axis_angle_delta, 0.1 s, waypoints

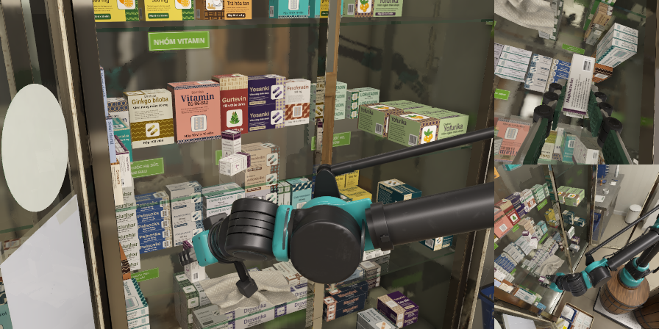R 720 362 210, 82 7 -57, -9 100 0, 28. Camera -4 597 654, 85 -40 -33, -43 -90 0

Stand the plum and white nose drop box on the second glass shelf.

position: -1.0 0.1 8.0; rotation: 0.08 -0.85 0.52 0.7; gripper: 2.4
